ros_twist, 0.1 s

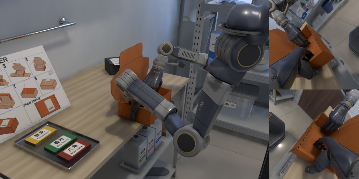R 459 -76 784, 10 -13 -99, -1 99 -13, 82, tips 15 -3 124, 21 94 125, 4 94 125, -13 89 122, -27 91 108. L 452 114 783, 18 1 -98, -3 100 0, 26, tips 15 -27 123, 21 -68 124, 4 -68 125, -12 -67 122, -28 -68 110. Base. Camera -22 970 1372, 44 -79 -43, -87 -50 2

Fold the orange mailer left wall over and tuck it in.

right_twist: {linear: {x: 0.000, y: 0.000, z: 0.000}, angular: {x: 0.00, y: 0.00, z: 0.00}}
right_gripper: {position: 0.081}
right_thumb: {thumb_x: 0.000, thumb_y: 0.000, thumb_z: 0.000}
right_index: {index_x: 0.000, index_y: 0.000, index_z: 0.000}
right_middle: {middle_x: 0.000, middle_y: 0.000, middle_z: 0.000}
right_ring: {ring_x: 0.000, ring_y: 0.000, ring_z: 0.000}
right_little: {little_x: 0.000, little_y: 0.000, little_z: 0.000}
left_twist: {linear: {x: 0.000, y: 0.000, z: 0.000}, angular: {x: 0.00, y: 0.00, z: 0.00}}
left_gripper: {position: 0.012}
left_thumb: {thumb_x: -0.001, thumb_y: 0.019, thumb_z: 0.001}
left_index: {index_x: 0.000, index_y: 0.000, index_z: 0.000}
left_middle: {middle_x: 0.000, middle_y: 0.000, middle_z: 0.018}
left_ring: {ring_x: 0.000, ring_y: 0.000, ring_z: 0.000}
left_little: {little_x: 0.000, little_y: 0.000, little_z: 0.000}
cmd_vel: {linear: {x: 0.000, y: 0.000}, angular: {z: 0.00}}
